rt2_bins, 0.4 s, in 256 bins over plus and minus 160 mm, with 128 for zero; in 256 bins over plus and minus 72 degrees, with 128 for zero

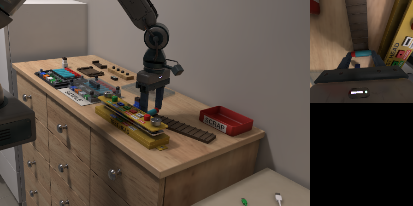R 503 -209 936, 0 0 -100, -98 -19 0, 63. Base. Camera -175 -922 1336, 65 67 -36, 74 -67 7

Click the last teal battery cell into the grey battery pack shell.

0 127 134 156 128 128 128 133 128 128 128
